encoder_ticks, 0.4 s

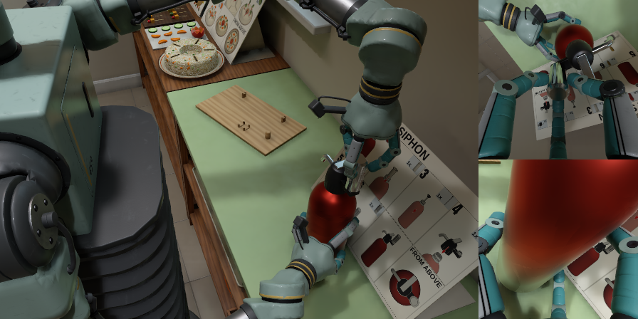R joints 8 7 -21 92 -132 35 -148, 548 2 100, 70 67 -24, 69 -72 0, 110, tips 0 -77 146, 48 30 148, -47 29 148. L joints 108 4 -110 72 -95 93 138, 549 -18 334, 0 0 -100, -22 98 0, 30, tips 0 22 147, 20 -11 146, -21 -12 146. Torso joints 441. Base. Camera 243 -505 850, 13 71 -69, 98 -18 0
2135,2131,1809,3091,552,2444,359,110,0,-77,146,48,30,148,-47,29,148,3274,2091,792,2868,967,3111,3613,30,0,22,147,20,-11,146,-21,-12,146,441,0,0,2048

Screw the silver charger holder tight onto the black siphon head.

2134,2132,1808,3091,559,2439,354,95,-1,-56,150,49,16,148,-45,15,147,3274,2092,792,2869,967,3111,3613,12,0,21,146,18,-11,147,-16,-9,147,441,0,0,2048
